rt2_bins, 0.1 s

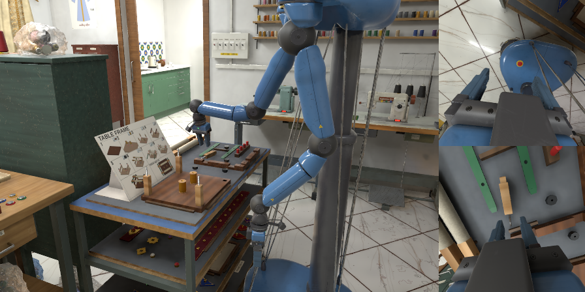R 500 -377 885, -14 -21 -97, -92 40 4, 36. L 176 216 623, 0 0 -100, 0 -100 0, 94. Base. Camera 154 1357 1436, 14 -94 -30, -99 -15 0

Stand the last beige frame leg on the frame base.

0 125 118 124 114 132 127 158 128 128 128 128 128 128 0 128 128 128
